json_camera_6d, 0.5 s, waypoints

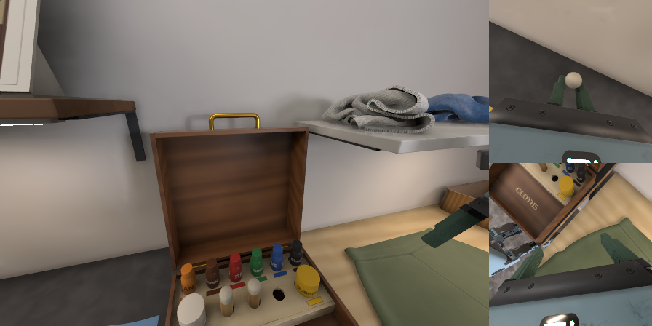R 302 149 224, -43 79 44, 34 -32 89, 110. L -626 247 300, -22 66 72, 89 -16 42, 21. Base. Head -9 20. Camera 395, 0 -94 -34
{"right": {"position": [0.302, 0.149, 0.224], "rotation": [-0.839, -0.529, 0.130, 0.337, -0.317, 0.886], "gripper": 0.110}, "left": {"position": [-0.626, 0.247, 0.300], "rotation": [-0.389, -0.736, 0.555, 0.895, -0.158, 0.417], "gripper": 0.021}, "base": [0.000, 0.000, 0.000], "head": [-0.149, 0.350]}

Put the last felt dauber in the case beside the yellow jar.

{"right": {"position": [0.302, 0.149, 0.224], "rotation": [-0.839, -0.529, 0.130, 0.337, -0.317, 0.886], "gripper": 0.110}, "left": {"position": [-0.444, 0.230, 0.250], "rotation": [-0.332, -0.746, 0.577, 0.925, -0.140, 0.352], "gripper": 0.017}, "base": [0.000, 0.000, 0.000], "head": [-0.149, 0.350]}
